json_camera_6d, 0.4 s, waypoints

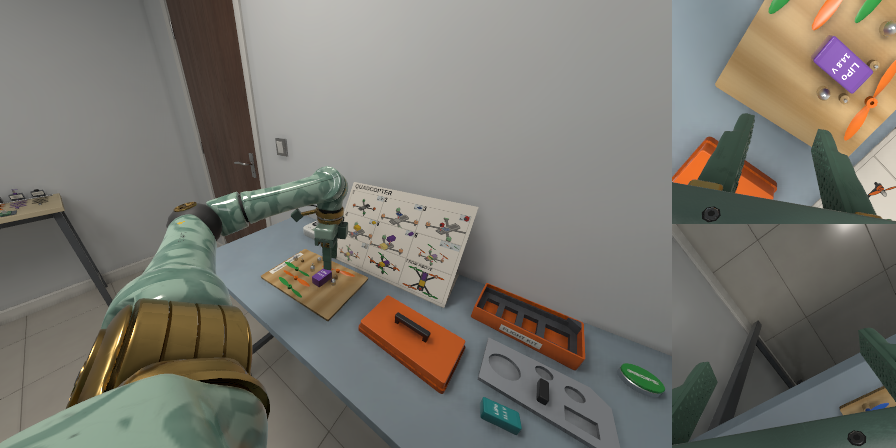R 439 448 -86, 0 90 44, -50 -38 78, 110. L -15 98 618, 0 90 44, 26 -42 87, 46. Base. Head 60 26. Camera 501, 0 -90 -44
{"right": {"position": [0.439, 0.448, -0.086], "rotation": [-0.864, 0.223, -0.452, -0.504, -0.377, 0.777], "gripper": 0.110}, "left": {"position": [-0.015, 0.098, 0.618], "rotation": [-0.965, -0.113, 0.235, 0.261, -0.424, 0.867], "gripper": 0.046}, "base": [0.000, 0.000, 0.000], "head": [1.044, 0.458]}

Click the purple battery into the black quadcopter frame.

{"right": {"position": [0.440, 0.449, -0.087], "rotation": [-0.865, 0.222, -0.451, -0.502, -0.383, 0.775], "gripper": 0.110}, "left": {"position": [-0.014, 0.098, 0.618], "rotation": [-0.965, -0.116, 0.233, 0.261, -0.425, 0.867], "gripper": 0.046}, "base": [-0.009, 0.004, 0.039], "head": [1.043, 0.458]}
